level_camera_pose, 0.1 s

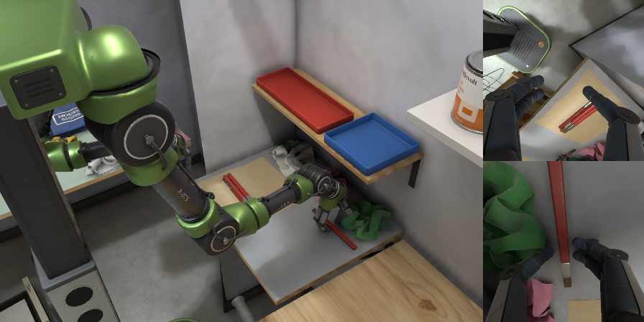R 206 1080 967, 2 100 1, -85 2 -52, 28, tips 0 -23 146, 12 22 146, -12 21 147. L -262 995 1130, 8 100 3, 44 -6 90, 59, tips 0 39 145, 12 -38 147, -12 -38 147. Base. Camera 1997, -4 64 77, 100 7 0
R551770492502600501415502448028t500500500i500500500m500500500 L435749533508600503544494590059t500500500i500500500m500500500 B500500500

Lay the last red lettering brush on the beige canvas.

R552770492502600501415502448020t500506500i500495500m500494500 L435749533508600503544494590060
